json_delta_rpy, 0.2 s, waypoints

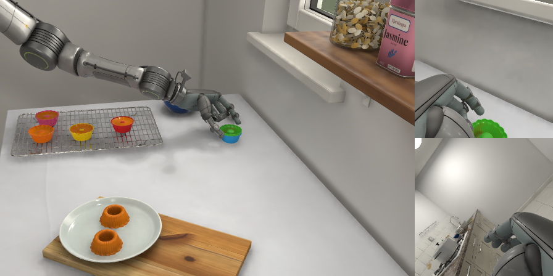R 576 -536 330, 93 35 -7, 35 -94 1, 114, tips 18 -13 147, 25 124 148, 5 125 149, -15 125 145, -33 123 122. L 746 702 44, 75 -4 -66, -8 -100 -4, 52, tips 18 -8 148, 18 -103 149, 8 -52 88, -12 -48 78, -26 -48 70. Camera 1208 -381 629, -39 79 -47, 88 46 5

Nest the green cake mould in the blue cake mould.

{"right": {"position": {"x": -0.1, "y": 0.0, "z": 0.0}, "rotation": {"roll": 0.0, "pitch": -0.1, "yaw": 0.0}}, "left": {"position": {"x": -11.6, "y": 0.3, "z": 27.9}, "thumb": {"thumb_x": 0.2, "thumb_y": 0.3, "thumb_z": 0.0}, "index": {"index_x": 0.0, "index_y": 0.2, "index_z": 0.0}, "middle": {"middle_x": 0.0, "middle_y": 0.0, "middle_z": 0.2}, "ring": {"ring_x": 0.0, "ring_y": -0.1, "ring_z": 0.0}, "little": {"little_x": 0.4, "little_y": 0.8, "little_z": 0.3}}}
